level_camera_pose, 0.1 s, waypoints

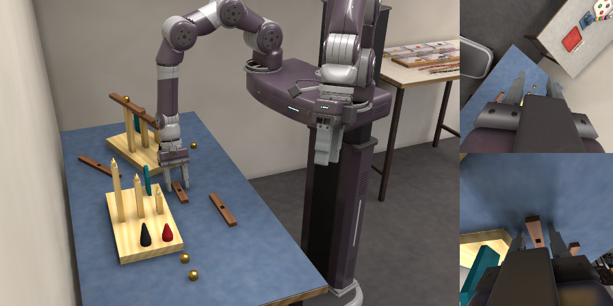R -180 827 1292, 12 94 -31, 93 1 37, 48. L 201 484 861, -10 94 -32, -56 -32 -77, 46. Base. Camera 845, 0 48 88, 100 1 0
R455707573512594469593501537048 L550621465490594468444468423046 B500500500

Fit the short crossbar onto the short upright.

R455707573512594469593501537008
